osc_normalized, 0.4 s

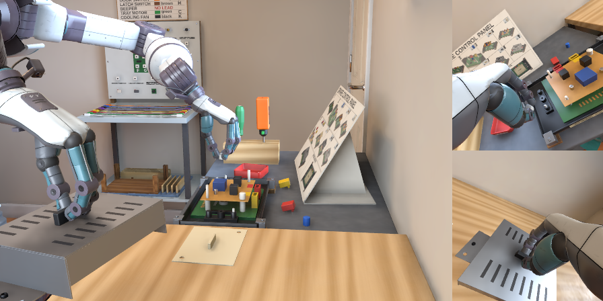R 580 -578 203, 7 -1 -100, 94 -34 7, 4, tips 21 48 153, 33 72 154, 9 73 154. L 656 198 74, 4 0 -100, -100 0 -4, 4, tips 21 -43 153, 34 -69 155, 9 -66 154. Base. Camera 910 -1204 448, -16 95 -25, 99 16 -2

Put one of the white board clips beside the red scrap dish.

[0.000, 0.000, 0.000, 0.000, 0.000, 0.000, 1.00, 0.000, 0.000, 0.000, 0.000, 0.000, 0.000, 0.000, 0.000, 0.000, 0.004, 0.316, -0.332, 0.000, 0.000, 0.000, 1.00, 0.001, 0.008, 0.002, 0.000, 0.000, 0.000, 0.000, 0.000, 0.000, 0.000, 0.000, 0.000]
